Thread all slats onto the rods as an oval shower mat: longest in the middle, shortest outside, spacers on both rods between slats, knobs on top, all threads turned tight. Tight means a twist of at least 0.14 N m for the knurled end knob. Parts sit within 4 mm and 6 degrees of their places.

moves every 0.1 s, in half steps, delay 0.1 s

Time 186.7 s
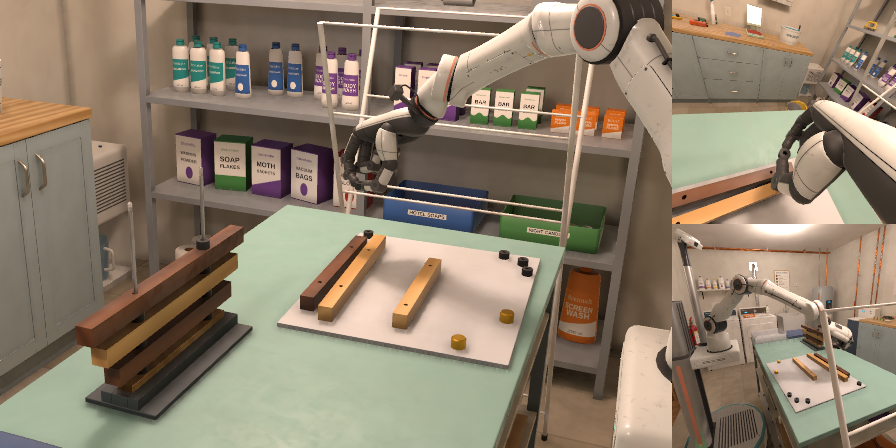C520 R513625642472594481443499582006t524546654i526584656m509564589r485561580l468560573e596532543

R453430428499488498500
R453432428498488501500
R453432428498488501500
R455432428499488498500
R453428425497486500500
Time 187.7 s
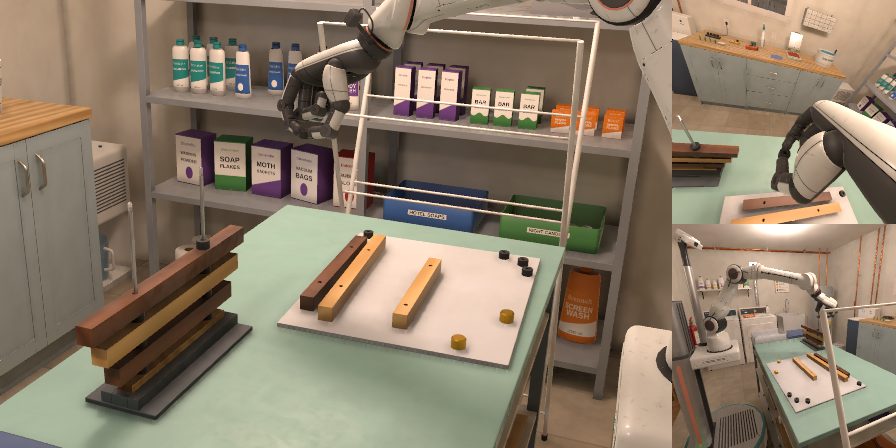C520 R486590602477594476426500568006t524546654i525584656m509564589r485561580l468560573e594517521

R443468413498486501500
R442476411498488501500
R442484411498488501500
R441494409498488501500
R442500411498488501500
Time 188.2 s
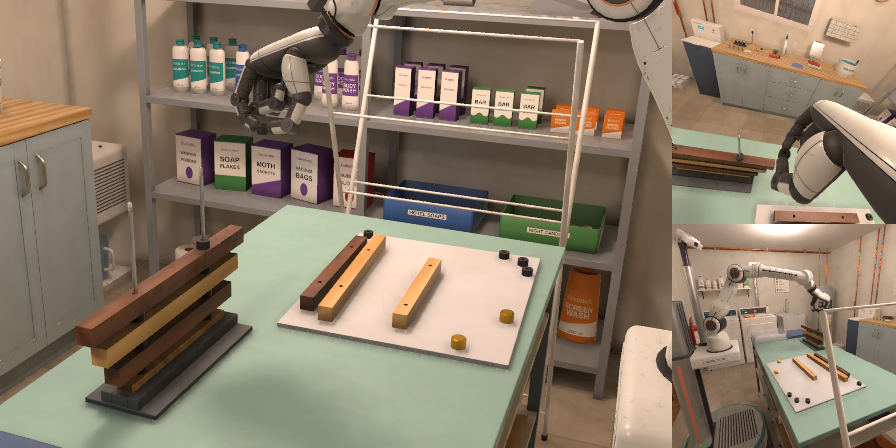C520 R469584578480594473419500558006t524546654i525584656m509564589r485561580l468560573e590515513

R441504409498488501500t501506498i501494498r500500499
R442508411500490500500t501505498
R442508411500490500500t501505499i501495498
R442506411500488503500t501503499i501497498r500500501
R443506413500488503500t501504499i501496498m500500501l501499501
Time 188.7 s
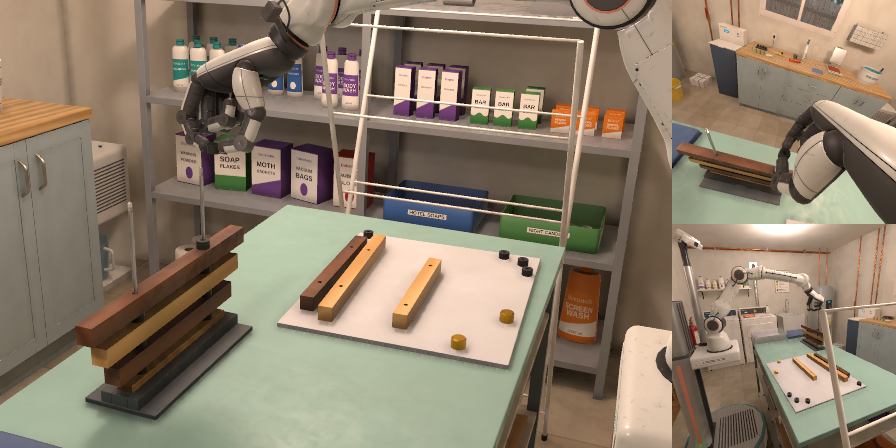C520 R452586553484594471413500549006t524546654i525584657m509564589r485561579l468560572e583516508

R443506413498490501500i501495498
R443508413498490501500i500496498r500500499l501500500
R444508414500490503500r499500500l501500500
R453506425500492503500m500500501r500500501l501500501
R465502444500492503500i501495498l501500500
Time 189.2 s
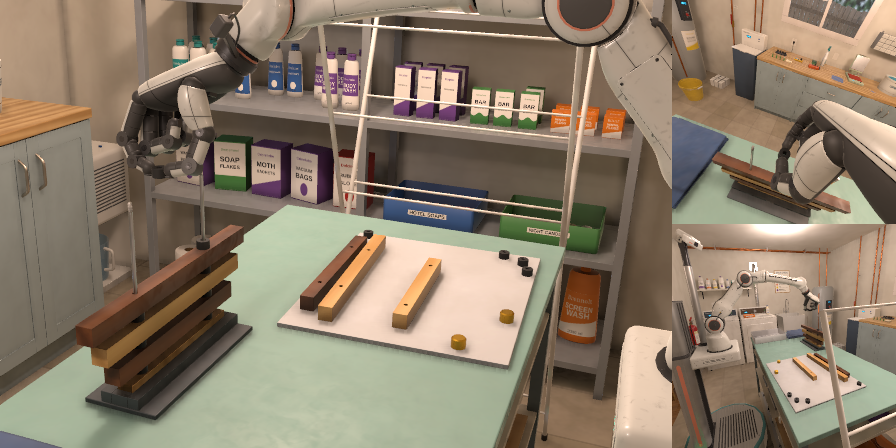C520 R436588530487594469408500540007t524546654i525585657m509564590r485561580l469559573e574521503

R480500467t501505498m500500499r500500499
R494498489l500500499
R503498500498500501500t501504499i501496499r500501499
R504498502t500503499m500500501l500500501
Rm500500502r500500501
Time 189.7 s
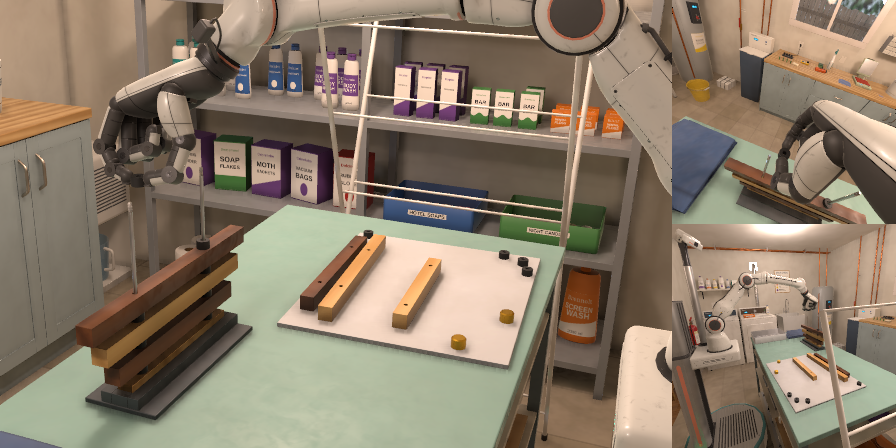C520 R432589524487594469407500538007t525546654i526585657m509564590r486561580l469559573e570523501

Ri500496498r500499502l501499502
hold
hold
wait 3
R504498502
R505498504
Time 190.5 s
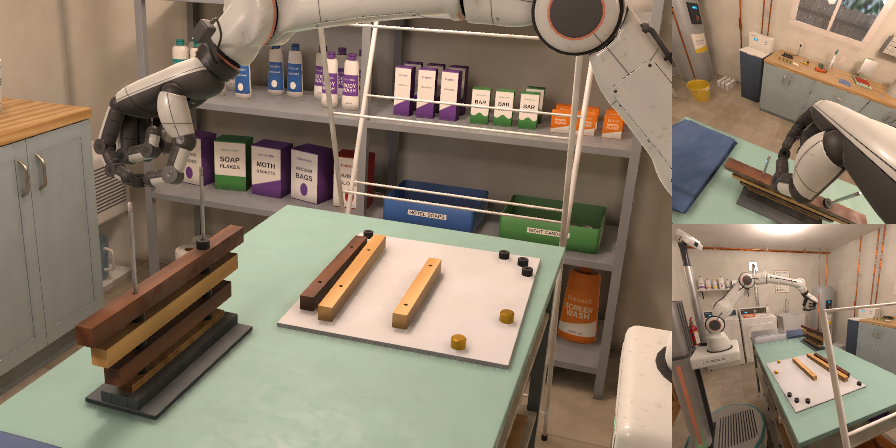C520 R432589524487594468407500538007t524546654i525584657m509564591r486560582l469558575e570523501

hold
hold
hold
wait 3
R495502484
R489508469
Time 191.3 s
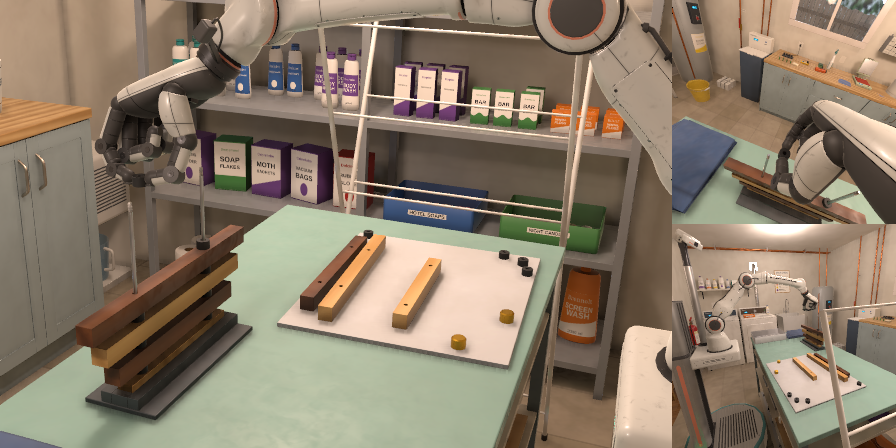C520 R432589524487594468407500538007t524546654i525584657m509564591r486560582l469558575e570523501

R490514467t501504499m500499501
R494516479
R500516490
R502514496
R503508500
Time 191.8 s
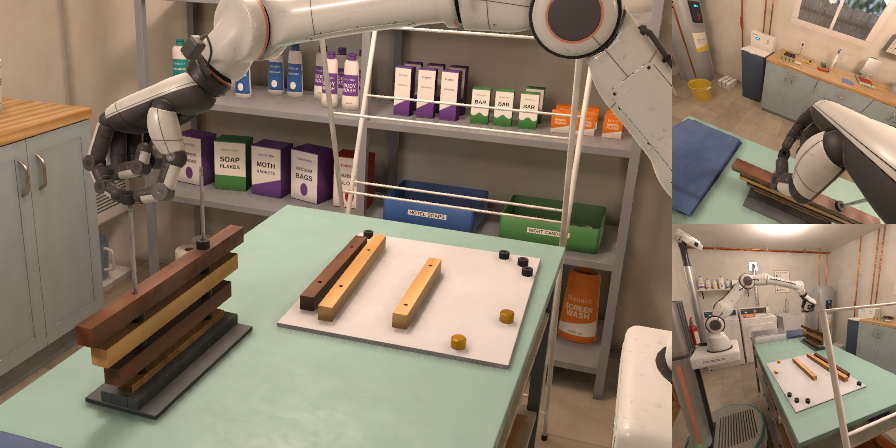C520 R430594518487594469407500538006t525546655i525584657m509563592r486560582l469558575e569524499

hold
hold
hold
R503512500
R503532500
R503554500
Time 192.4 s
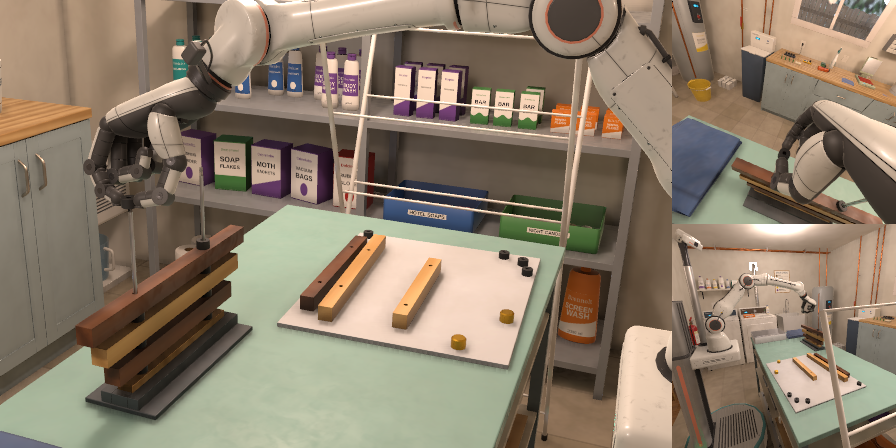C520 R430596518487594469407500538006t525546655i525584657m509563592r486560582l469558575e569524499

R503568500
R503578500
R503584500i501495497m500501499r500500499l501501499
R503576500t501505498i501494497m500501498r499501498
R503566500t501506498m500501498l500501498
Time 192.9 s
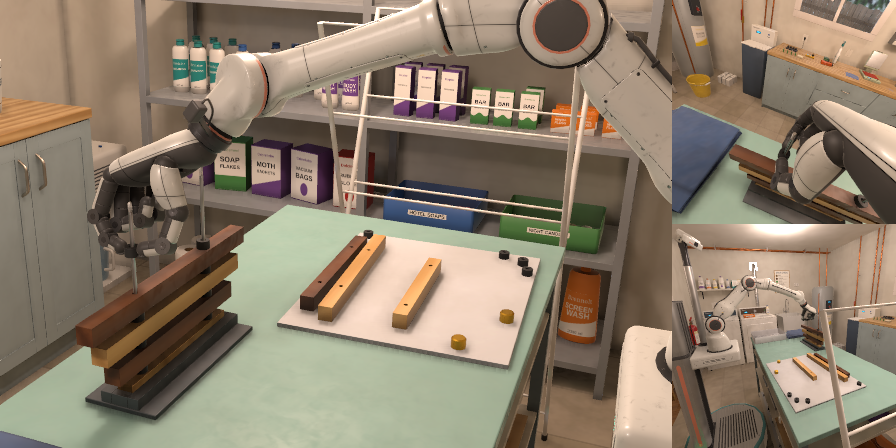C520 R430615518488594468407500537006t525546655i525584657m509563592r486560582l469558574e565527500

R503548500t501507498i501493497m500500498r500501498
R503530500t501508497
R503514500t500506498i501494497m500500499
Rt501504499i501496498
Rt500503499m500500501r500500501l501500501
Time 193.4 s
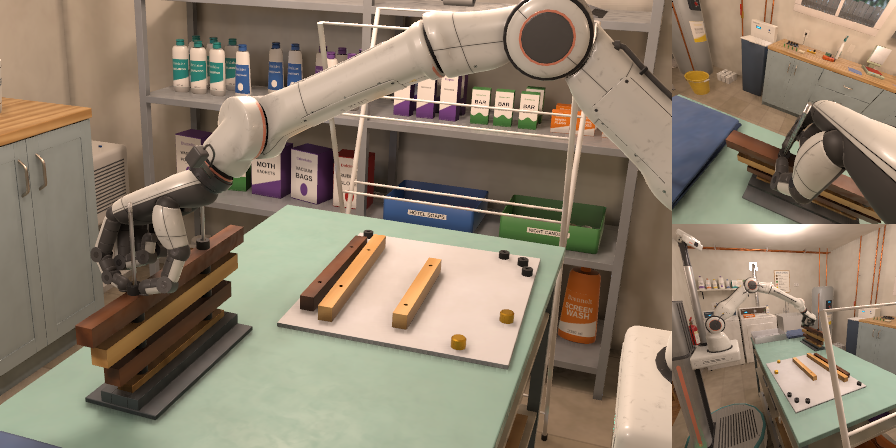C520 R430627518487594468407500537006t525546654i525584656m509564589r486561580l469559572e562530501

Rm500500502
Rt500502500i500497499
Rt500501500i500499500m500500499r500500499
Rt500499500i500501500l500500499
Ri500501500
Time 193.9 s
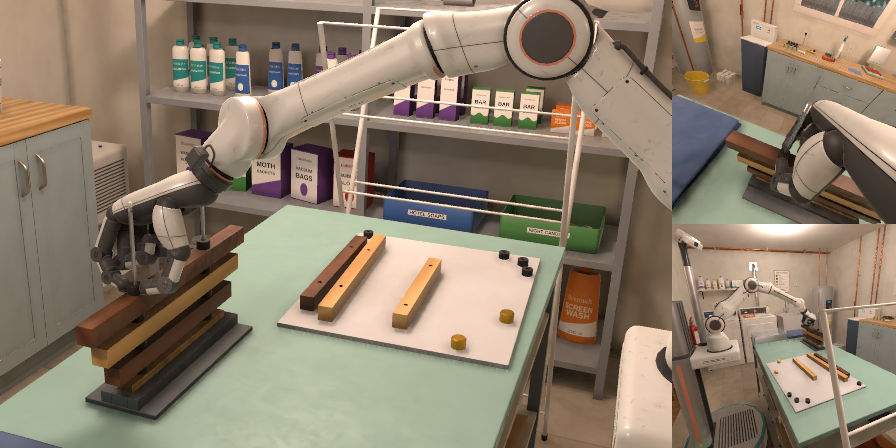C520 R430627518487594468407500537007t525545654i525585657m509564590r486561580l469559573e562530501

Rt500498500i500502500
Rt500497500i500502500
R502496503t500494501i499507499m500499502r500499502l500499502
R509480518t499491502i499508500m500499508r500498506
R519462531t499494501m500499508r500498505l501497507
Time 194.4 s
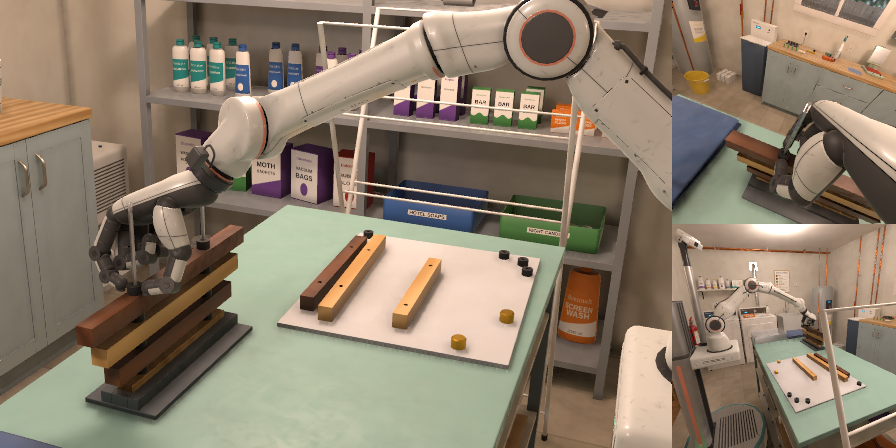C520 R430627518487594468407500537015t525540655i525591656m509563591r486560581l468559574e562530501

R537450535t500500499m500500509r500498509l501499504
R555450529t500502499m500500508l502497505
R556460510r500499506l501498504
R545472493t500501500m500500503
R524488489m500500502r499500502l500500502
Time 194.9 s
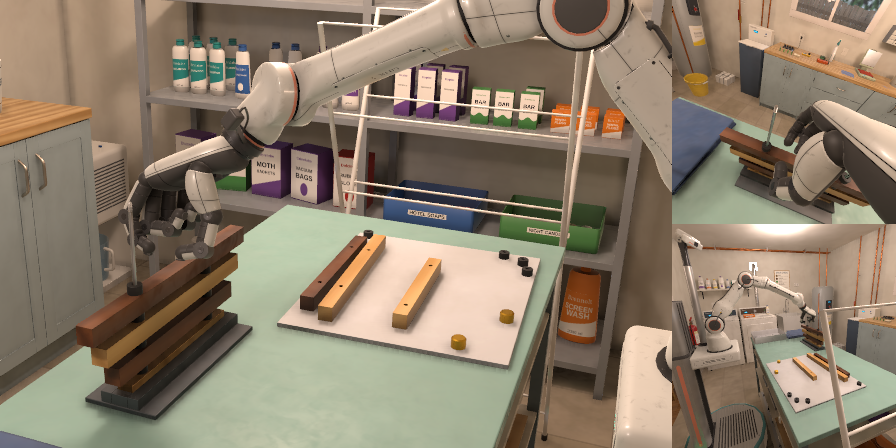C520 R441616524486594469407499538019t524538654i524595657m509562604r486557592l470555582e572522502

R509496496l500501502
Rr500500501
Rl501501502
hold
Rt500497505i500504506m499500506
Rt500482517i499521518m498503527
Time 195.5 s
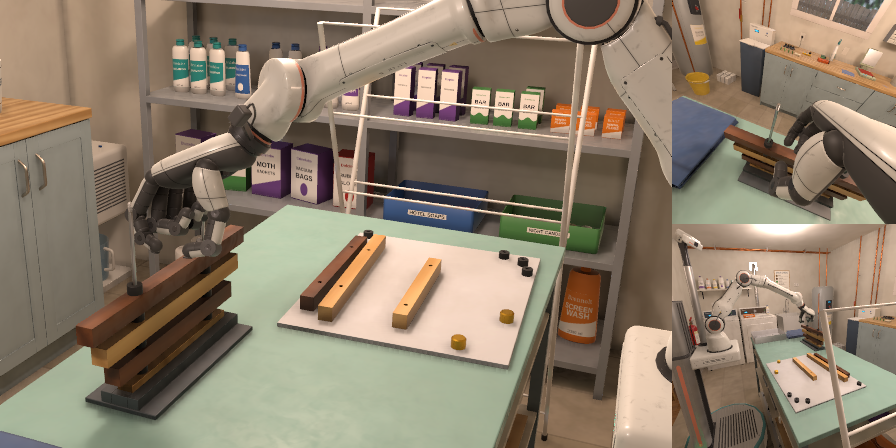C520 R443615523487594468407500537018t524539654i524595657m509562605r486557594l470556585e574520501

Rt501463521i504541520m498532558
Rt501456514i506540512m498577562
Rt498467503i505526501m501572537
Rt497484499i506509499m502541510
Rt497493499i505505499m502520500
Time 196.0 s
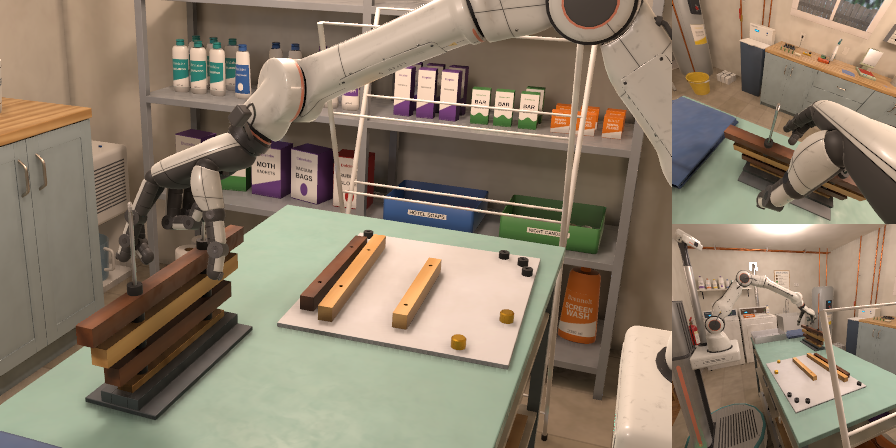C520 R443615523487594468407500537124t524491677i529644678m507629678r486557594l470556585e574520501

hold
hold
R523504513502500499500t500506502i500497501m500497500
R546510528504500499500t500512502i500491501m500490500
R570516542506500498500t500514501i500489500m500489500
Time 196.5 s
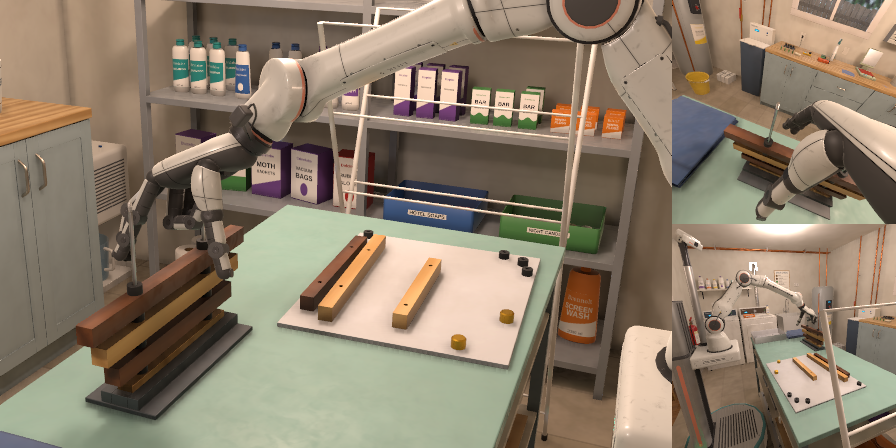C520 R444615524488594469407500537136t522486675i534647678m509648678r486557594l470556585e575519501

R584522551506498498500i500491499m500489500
R588524553508498497500i500491499m500488500
R588526553506498495500i500488500m500488500
R590526555506498495500t500502498i500487500m500488500
R590526555508498494500t500509500i500487500m500488500
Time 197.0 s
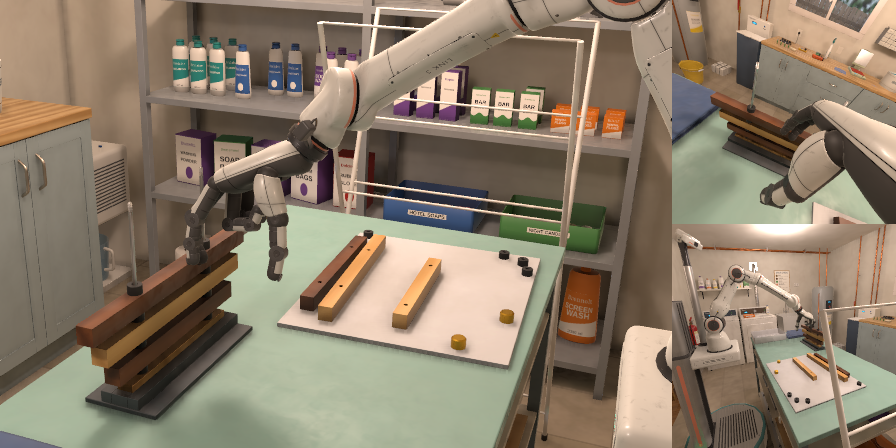C520 R466621538489596475407499536106t522501677i534628678m509628678r486557594l470556585e586513503

R589526558508498494500t500513500i500488500m500488500
R586528560509498496500t500512500i500488500m500488500
R580528565509498496500t500511500i500488500m500488500
R573530570508498494500t500511500i500488500m500488500
R565530579506498495500t500511500i500488500m500488500
